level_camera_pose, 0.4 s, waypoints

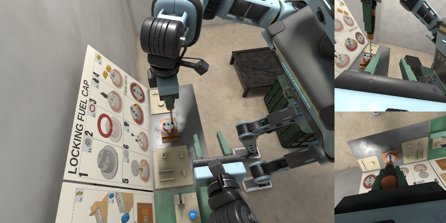R -27 446 316, -1 100 0, 11 0 -99, 29. L 77 478 203, -10 25 96, 99 -1 10, 54. Base. Camera 649, -6 85 52, 100 7 0
R493612329499600500511500401029 L519619301490525596599499510054 B500500500

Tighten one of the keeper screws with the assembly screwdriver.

R493612330500600500429500429000 L519620301490526596599499510054
